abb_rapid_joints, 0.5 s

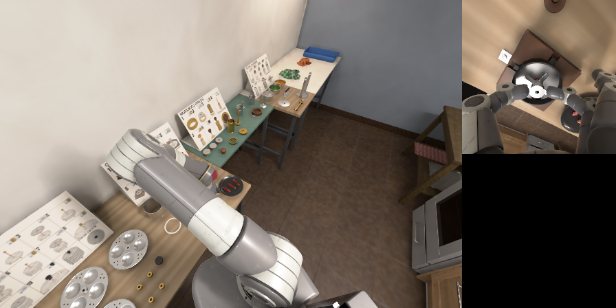R joints -36 61 -37 118 -93 -37 157, 498 14 50, 0 -1 -100, 88 -47 0, 28, tips 0 -29 157, 30 101 173, 0 23 159, -30 102 172. Torso joints 928. Base. Camera 11 122 976, 61 -30 -74, -44 -90 0
MoveAbsJ [-35.5,60.6,-36.7,117.9,-92.8,-37.1,157.0], vmax, fine, tool0;
g_MoveTo 28.0;
Set_thumb [0.0,-28.8,156.8];
Set_index [30.3,101.3,172.6];
Set_middle [0.0,22.5,159.0];
Set_ring [-30.3,102.3,172.3];
Set_torso [927.7];
Set_base [0.0,0.0,0.0];

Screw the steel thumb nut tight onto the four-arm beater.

MoveAbsJ [-36.0,59.8,-37.4,118.3,-93.7,-37.5,158.0], vmax, fine, tool0;
g_MoveTo 30.1;
Set_thumb [0.0,-27.8,157.2];
Set_index [30.3,120.0,160.3];
Set_middle [0.0,25.0,159.5];
Set_ring [-30.3,122.4,158.9];
Set_base [0.1,0.0,0.0];
